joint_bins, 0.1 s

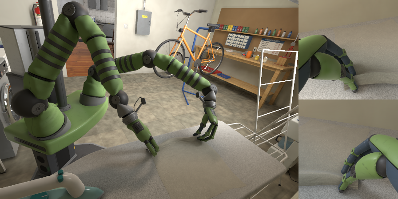R joints 104 -49 108 135 2 -11 75, 580 -150 896, 38 28 -88, 66 -75 5, 19, tips 15 24 147, 23 58 144, 7 58 142. L joints -13 63 -18 51 48 63 -56, 773 16 897, -32 -35 -88, -66 75 -5, 16, tips 15 -25 147, 23 -54 144, 6 -58 143. Torso joints 383. Camera 647 -620 1371, -20 86 -46, 95 28 12

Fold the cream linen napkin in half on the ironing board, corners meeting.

129 128 128 128 128 128 128 24 128 129 128 128 126 128 128 127 128 128 129 128 126 128 129 129 17 128 127 128 128 129 128 128 129 128 128
